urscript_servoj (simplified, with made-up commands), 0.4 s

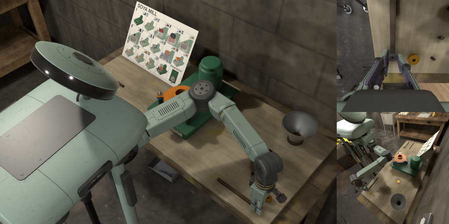R joints 20 103 92 98 78 86 -21, 411 -488 45, 0 0 -100, 99 -12 0, 22. Torso joints 589. Base. Camera -312 -705 1285, 53 45 -72, 61 -79 -5
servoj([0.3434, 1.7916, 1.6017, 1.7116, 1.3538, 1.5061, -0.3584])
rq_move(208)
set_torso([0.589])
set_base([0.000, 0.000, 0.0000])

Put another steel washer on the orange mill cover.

servoj([0.3109, 1.8147, 1.5715, 1.7352, 1.3278, 1.5263, -0.3545])
rq_move(213)
set_base([0.000, 0.000, -0.0002])
